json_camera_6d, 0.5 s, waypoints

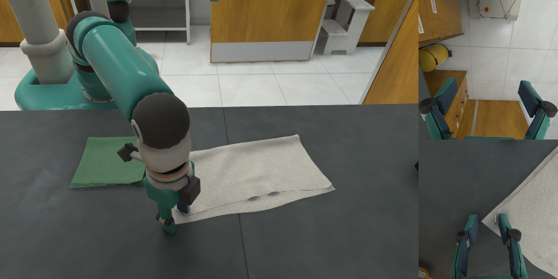R -62 141 510, -1 71 71, 51 -61 61, 35. L 12 -451 856, -2 73 69, -5 -69 73, 96. Camera 1350, 2 -73 -69
{"right": {"position": [-0.062, 0.141, 0.510], "rotation": [-0.860, -0.363, 0.357, 0.509, -0.606, 0.611], "gripper": 0.035}, "left": {"position": [0.012, -0.451, 0.856], "rotation": [-0.998, 0.023, -0.051, -0.053, -0.685, 0.726], "gripper": 0.096}}

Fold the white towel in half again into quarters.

{"right": {"position": [-0.055, 0.135, 0.521], "rotation": [-0.860, -0.364, 0.357, 0.510, -0.604, 0.612], "gripper": 0.000}, "left": {"position": [0.012, -0.451, 0.856], "rotation": [-0.998, 0.023, -0.051, -0.053, -0.686, 0.726], "gripper": 0.096}}
